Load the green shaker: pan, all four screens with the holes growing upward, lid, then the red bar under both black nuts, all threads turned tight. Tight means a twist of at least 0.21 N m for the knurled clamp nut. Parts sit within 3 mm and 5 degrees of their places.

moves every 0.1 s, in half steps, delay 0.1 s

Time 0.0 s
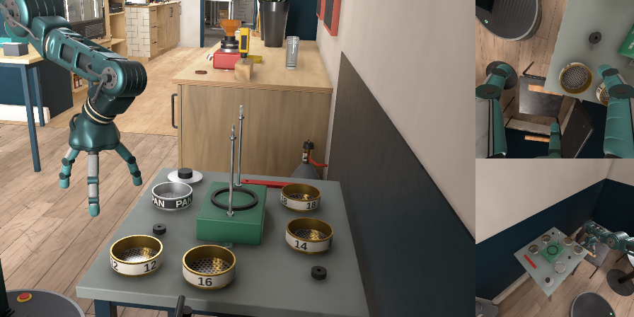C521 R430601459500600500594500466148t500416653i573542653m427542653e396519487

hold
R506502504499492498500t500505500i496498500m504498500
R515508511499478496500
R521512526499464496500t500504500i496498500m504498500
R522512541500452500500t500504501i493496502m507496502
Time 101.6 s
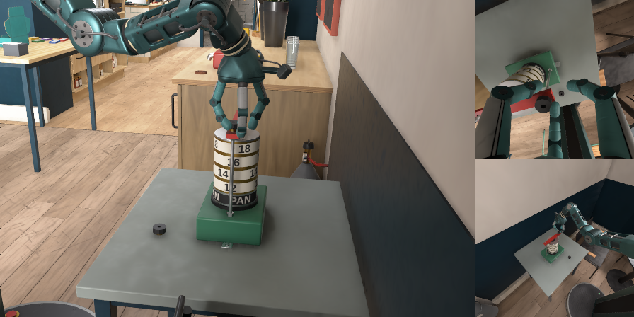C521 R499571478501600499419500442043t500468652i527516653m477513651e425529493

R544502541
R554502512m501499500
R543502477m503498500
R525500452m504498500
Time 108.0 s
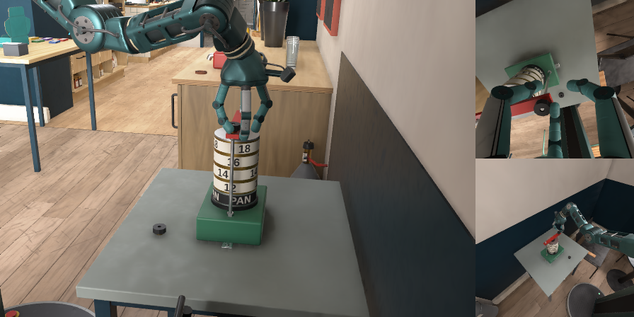C521 R501572476501600500419501442044t500468652i527516653m476514652e425528493

R523500566m490506502
R548498559m492505502
R564500540502500499500
R555502492m503498499
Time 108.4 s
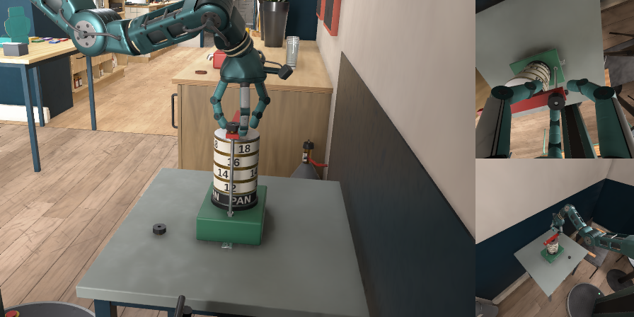C521 R500572483501600500419501441051t500468652i527516653m467519653e427528497

R531502452m504498499
R500498432m504498499
R466498440m503498500
R444504459500500500500m500500501
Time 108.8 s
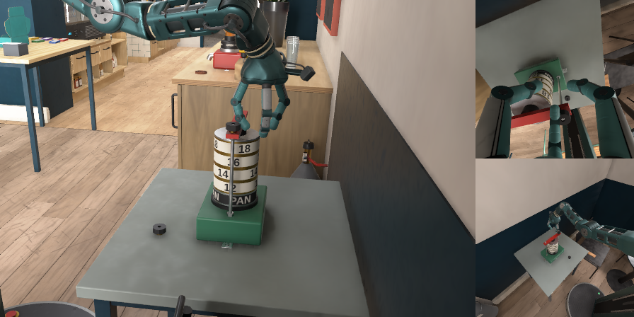C521 R511572481501600500419501441046t500468652i527516653m473516652e433516493

R444506489m497502501
R455504522500486500500
R466502558498460501500
R476500565498438501500
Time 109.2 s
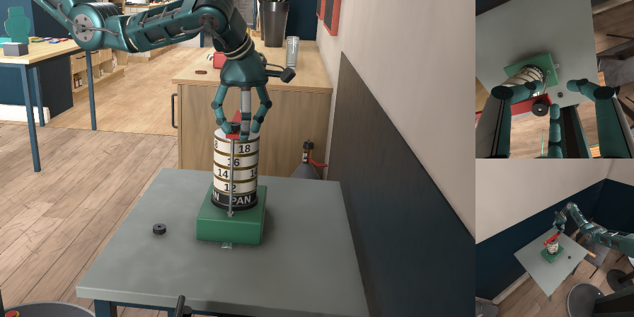C521 R500572476501600500421501439047t500468652i527516653m472516652e426527491

R486500537501428502500
R495500510501428502500
R502498499501428502500
R502500499500428500500
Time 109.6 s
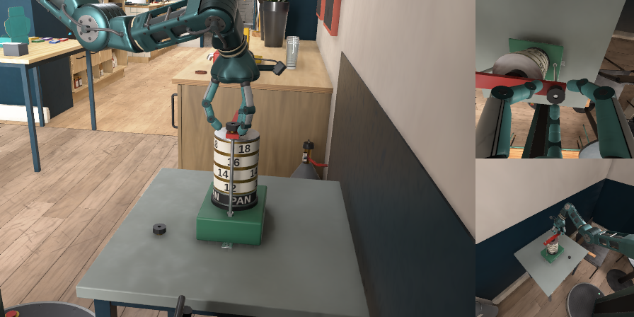C521 R496572485501600500458500409047t500468652i527516653m472516652e428525493

R502500499500428500500
R500500500500442500500
R499496503500468500500
hold
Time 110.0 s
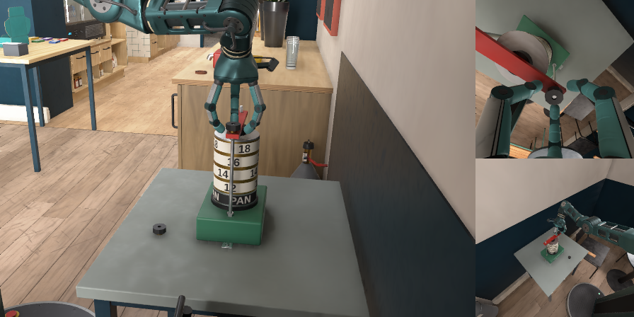C521 R497572485501600500502500400047t500468652i527516653m472516652e436510491

hold
R499500498
hold
Rt500502500i498499500m502499500
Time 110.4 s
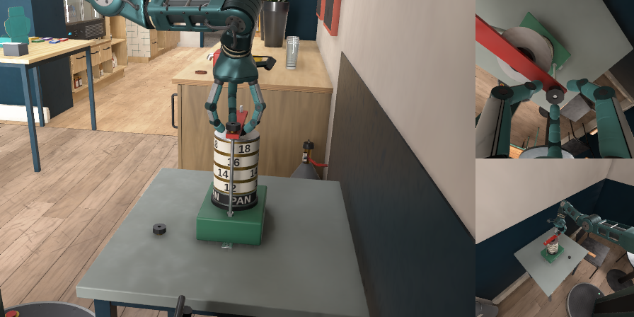C521 R496572485501600500511500401047t500468652i527516653m472516652e437509491

Rt500504500i495497500m504498500
Rt500504500m504498500
Rt500504500i495497500m504498500
Rt500504500i495497500m504498500
